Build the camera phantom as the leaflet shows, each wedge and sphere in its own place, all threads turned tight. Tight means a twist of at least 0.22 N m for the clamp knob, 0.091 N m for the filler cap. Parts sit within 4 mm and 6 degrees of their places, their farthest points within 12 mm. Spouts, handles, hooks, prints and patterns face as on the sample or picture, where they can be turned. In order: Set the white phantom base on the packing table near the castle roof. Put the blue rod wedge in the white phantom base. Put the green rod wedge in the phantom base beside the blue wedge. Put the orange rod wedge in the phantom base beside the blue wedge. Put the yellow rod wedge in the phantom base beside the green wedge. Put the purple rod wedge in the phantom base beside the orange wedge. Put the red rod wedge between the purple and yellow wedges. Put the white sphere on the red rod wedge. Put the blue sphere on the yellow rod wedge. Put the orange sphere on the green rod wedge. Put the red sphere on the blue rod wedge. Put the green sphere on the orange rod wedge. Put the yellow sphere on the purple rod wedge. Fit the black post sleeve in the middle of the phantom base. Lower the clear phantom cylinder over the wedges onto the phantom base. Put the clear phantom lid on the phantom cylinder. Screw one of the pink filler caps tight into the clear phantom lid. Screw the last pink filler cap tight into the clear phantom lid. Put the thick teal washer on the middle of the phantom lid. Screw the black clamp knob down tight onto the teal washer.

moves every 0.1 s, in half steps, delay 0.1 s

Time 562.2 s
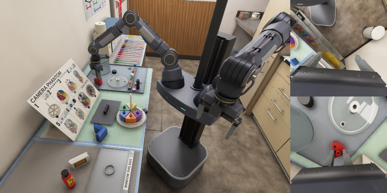C539 R421676516501600500557499418027e483572526 L566615350500600500564500423110e623543402

hold
hold
R503498500502500501473
hold
hold
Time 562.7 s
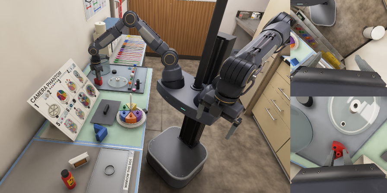C539 R421677516500600500557500418027e483572526 L566615350500600500564500423110e623543402

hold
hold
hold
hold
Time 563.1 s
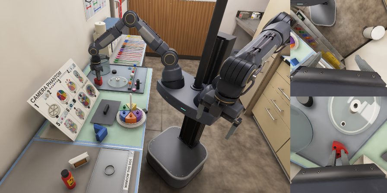C539 R421677516500600500557500418015e483572526 L566615350500600500564500423110e623543402

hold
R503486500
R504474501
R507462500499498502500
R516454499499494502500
